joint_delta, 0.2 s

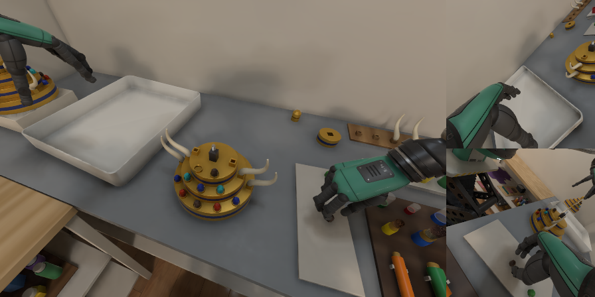R joints 117 96 -107 130 118 -67 -62, 358 -252 49, 0 0 -100, 2 100 0, 24, tips 15 28 125, 23 66 126, 6 66 125, -10 40 66, -21 39 60. L joints 124 71 -89 96 106 -72 -12, 563 303 223, 0 0 -100, -79 61 0, 96, tips 15 12 123, 21 -106 124, 4 -106 125, -13 -107 122, -28 -104 102. Torso joints 147. Base. Head -3 31. Camera 201 -5 404, 70 -4 -72, -5 -100 1

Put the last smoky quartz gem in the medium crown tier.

R487499491498491516490496t500504499i500496499m500498500r500500499l500500500 B500500500
